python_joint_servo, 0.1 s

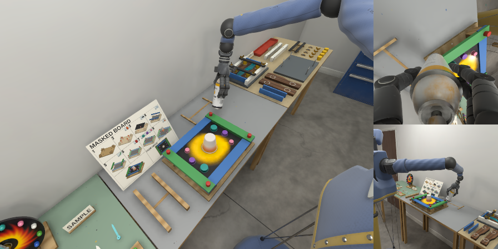R joints 107 64 -125 86 -68 32 -23, 723 -551 1087, -10 40 -91, -69 63 35, 58, tips 0 -42 177, 15 39 178, -15 38 178. Torso joints 892. Base. Camera 375 257 1773, 41 -53 -74, -83 -55 -7
arm.servo_j([1.868, 1.120, -2.176, 1.499, -1.182, 0.562, -0.404])
arm.gripper.move(0.058)
arm.move_thumb(0.000, -0.042, 0.177)
arm.move_index(0.015, 0.039, 0.178)
arm.move_middle(-0.015, 0.038, 0.178)
torso.move(0.892)
base.move(0.000, 0.000, 0.000)

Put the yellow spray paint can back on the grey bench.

arm.servo_j([1.882, 1.111, -2.197, 1.474, -1.195, 0.503, -0.575])
arm.gripper.move(0.043)
arm.move_thumb(0.000, -0.030, 0.174)
arm.move_index(0.015, 0.031, 0.176)
arm.move_middle(-0.015, 0.030, 0.176)
